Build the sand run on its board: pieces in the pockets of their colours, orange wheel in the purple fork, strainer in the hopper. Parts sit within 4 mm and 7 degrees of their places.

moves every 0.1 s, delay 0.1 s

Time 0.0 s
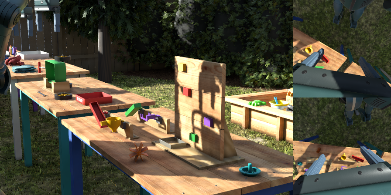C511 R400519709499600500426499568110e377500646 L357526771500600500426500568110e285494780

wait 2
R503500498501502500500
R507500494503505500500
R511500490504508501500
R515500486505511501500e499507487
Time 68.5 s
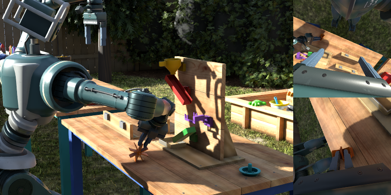C511 R495633674458580543591538517013e496570580 L448533709500600500440500580110e383493744

hold
R500500500500500500487
hold
hold
hold
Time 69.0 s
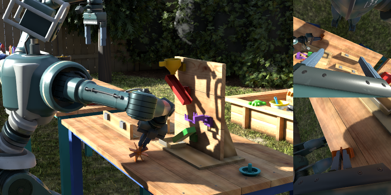C511 R494633674458580543591538517003e496570581 L448533709500600500440500580110e383493744

hold
hold
R501492500
R501484500
R503481499498504499500
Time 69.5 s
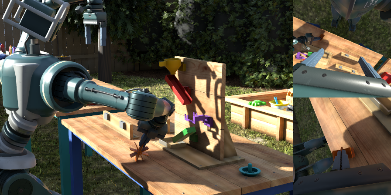C511 R495632674458580543591538517002e496570581 L449533709500600500440500580110e383493744

R507482499497509498500
R515478499495515496500
R523473499494520495500
R527469498494524494500
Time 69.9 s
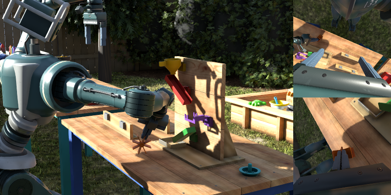C511 R498623674467583544593536503002e495567578 L449533709500600500440500580110e383493744

R530467498495526494500e498489496
R532467498496527493500e499490498
R533467497497528493500e499492500
R533468496499529494500e500493502
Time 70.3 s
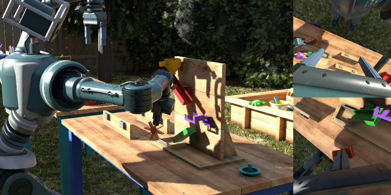C511 R511608673492589545590526465002e494563577 L448533709500600500440500580110e383492744

R534468496500529493500
R535468497502528493500
R534469497504526493500
R530474496504523494500
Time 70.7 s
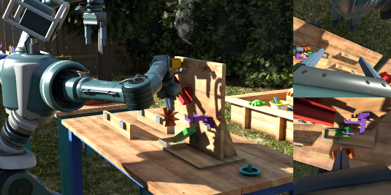C511 R526594671520589542569517430002e494560578 L448533709500600500440500580110e383493744

R525479496504519495500
R517485498503513496500
R510491499502508497500
R505496499
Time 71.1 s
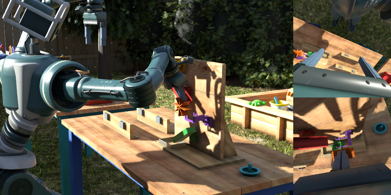C511 R537585670538584538548517414002e496559580 L449533709500600500440500580110e383493744

hold
R500500500
hold
hold
R507500505
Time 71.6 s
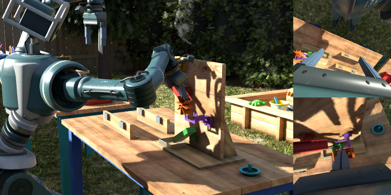C511 R539584670541583538546517413002e496559580 L448533709500600500440500580110e383493744

R514500509
R518500512
R519501513
R515504513
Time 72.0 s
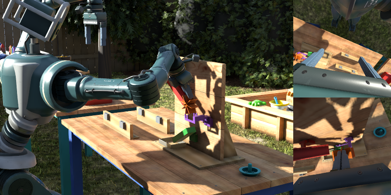C511 R545584674540583538546517413002e499559584 L449533709500600500440500580110e383493744

R510507511
R504510509
R499513508
R497513507
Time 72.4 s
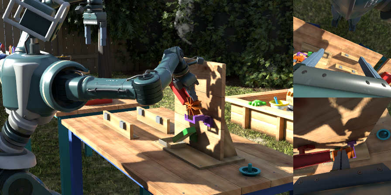C511 R548588678541583538546517413002e501559589 L448533709500600500440500580110e383493744

R497512506
R497510506e501500502
R497509506501500500500e501500502
R498508505502500500500e499500498
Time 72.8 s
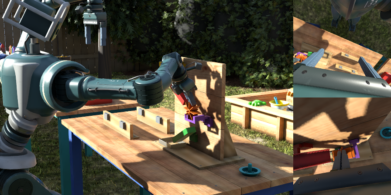C511 R547593681541583538546517413002e502560590 L449533709500600500440500580110e383493744

R499508503503500502500e499503497
R500506501506500503500e497503495
R500506500508499504500
R500505499509499505500
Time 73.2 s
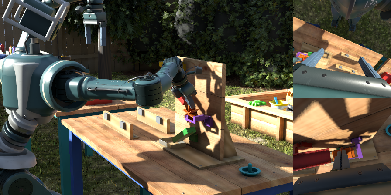C511 R547596682538582543545525414002e502561589 L449533709500600500440500580110e383492744

R501504498510499505500
R501504498509499505500
R501504498508500504500
R501504499507500503500
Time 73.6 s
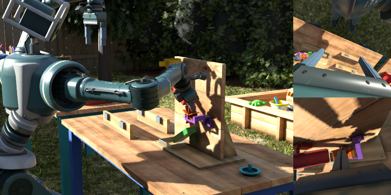C511 R547598681532577555544539419002e499563584 L449533709500600500440500580110e383493744

R500504499506499503500
R501503499505500503500
R501502499504500502500
R500501500
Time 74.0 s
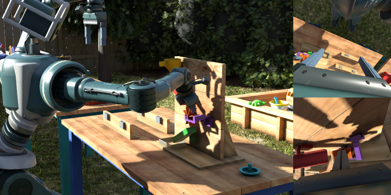C511 R547599681528574561542548423002e497564581 L449533709500600500440500580110e383493744

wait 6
R500500500
hold
hold
R501501499
R501502500
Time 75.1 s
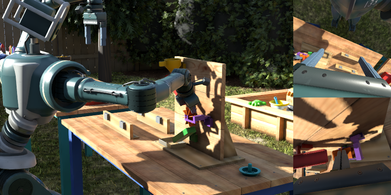C511 R547600681528573562542549424002e497564581 L448533709500600500440500580110e383493744

R500502500
R500502500
R500502500
R500502500
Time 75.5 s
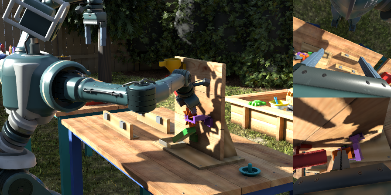C511 R548601681528573562542549424002e497564581 L448533709500600500440500580110e383493744

R500502500
R500503500
R500500500
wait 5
R500500500500500500510
hold
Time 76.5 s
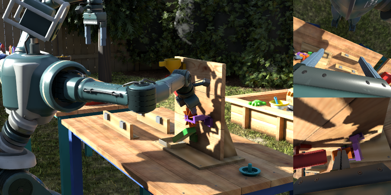C511 R548601681528573562542549424002e497564581 L448533709500600500440500580110e383493744

hold
hold
hold
hold
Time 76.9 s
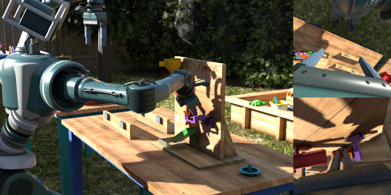C511 R548601681528573562542549424012e497564581 L448533709500600500440500580110e383493744

R498494494
R495488489500500500518
R496487487499501500500
R500492486498502500500
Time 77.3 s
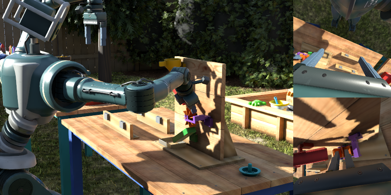C511 R546597678528573562542549423021e495564579 L448533709500600500440500580110e383493744

R508499480496505500500
R517507472494508500500
R527515464491511500500
R534522458488514499500
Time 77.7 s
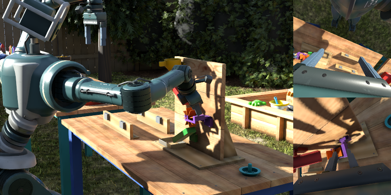C511 R551598667534577554534543416030e493563575 L448533709500600500440500580110e383493744

R538527457487516499500
R539529459488517498500
R539532462488517497500
R540535465488518497500
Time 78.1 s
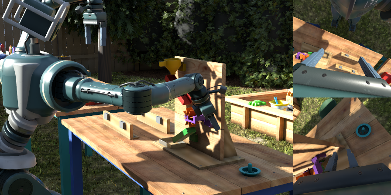C511 R568610649545584529513526404030e493564576 L448533709500600500440500580110e383493744

R540539470488518497500e516506522
R538541476488517496500e518508528
R532538484489515495500e517509529
R525534491491512496500e515513530
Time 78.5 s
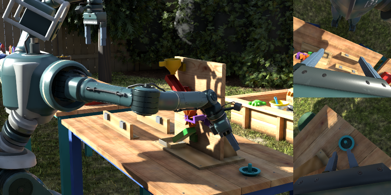C511 R584627636553585500489508401030e499567585 L449533709500600500440500580110e383492744

R518522495494508497500e510512522
R510515497497505498500e506505514
R505507500498503498500
hold
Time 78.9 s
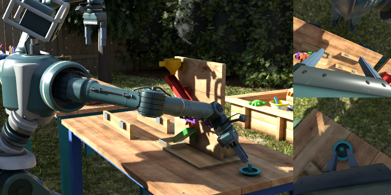C511 R591636634555582488478500402030e504572595 L449533709500600500440500580110e383493744

hold
hold
hold
R503505499501499500500
R506510497
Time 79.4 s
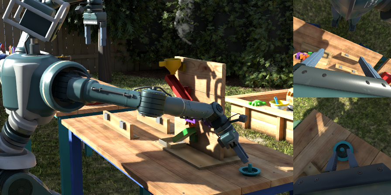C511 R591637634556582487477500403030e504572596 L448533709500600500440500580110e383493744

R507513497
R508513498
R508511498
R506509499
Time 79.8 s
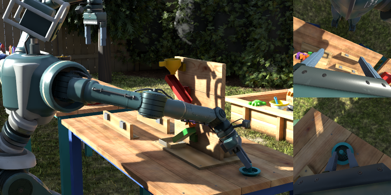C511 R594642633556582488478500402030e505574598 L448533709500600500440500580110e383493744

R503505499
hold
hold
R500500500500499500470
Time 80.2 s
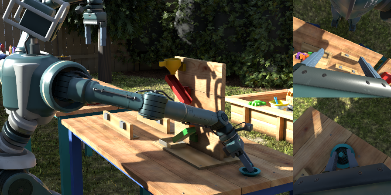C511 R596644632556582488478500402030e506575600 L448533709500600500440500580110e383493744

hold
hold
hold
hold
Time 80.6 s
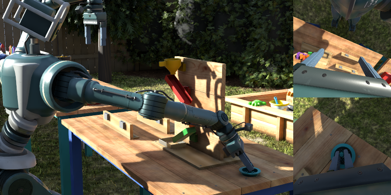C511 R596644632556582488479500402013e506575600 L448533709500600500440500580110e383493744

hold
R500492500
R499483500500500501500
R496479501500497501500
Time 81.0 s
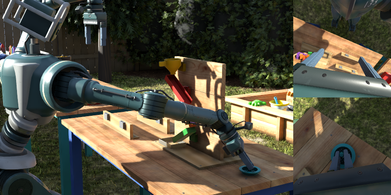C511 R596642632556582488479500402012e505575599 L449533709500600500440500580110e383493744

R490479502499494502500
R480473505498489504500
R471466508498484505500
R466460511499480505500
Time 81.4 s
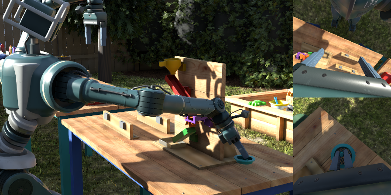C511 R589631634554584494492498400012e503570593 L449533709500600500440500580110e383493744

R462456513499478506500
R461455516498477506500
R461455517499477504500
R462455519500477503500
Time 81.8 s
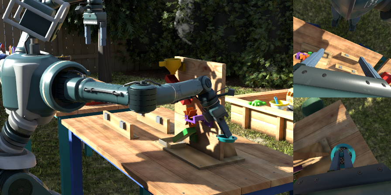C511 R573611641547588509525497403012e497564581 L448533709500600500440500580110e383493744

R462455520500477503500
R463455523500476502500
R464455525500476501500
R465455528501477501500e503489505
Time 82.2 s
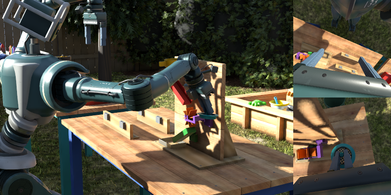C511 R557591650538589524557498418012e494561577 L448533709500600500440499580110e383493744

R466455530502477500500
R468456532502477499500
R470457535503477498500
R473458538504477497500
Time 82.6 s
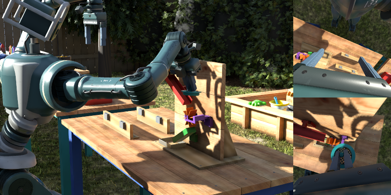C511 R542572663528588539582499442012e496557581 L448533709500600500440499580110e383492744

R475459541504477497500
R478460544504478496500
R480463545505479495500e512481533
R484468541505481495500
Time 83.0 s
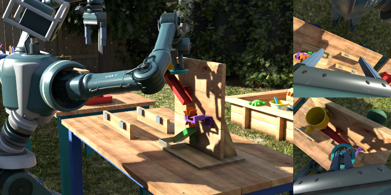C511 R532554682517584552596497473012e503551593 L449533709500600500440499580110e383492744

R488474534505484496500
R492482524504489497500
R496489515502494498500
R498495507
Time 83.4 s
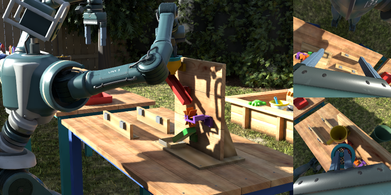C511 R527544695510580560599492494012e506545604 L449533709500600500440499580110e383493744

hold
R500501499501500500500
hold
R500500500
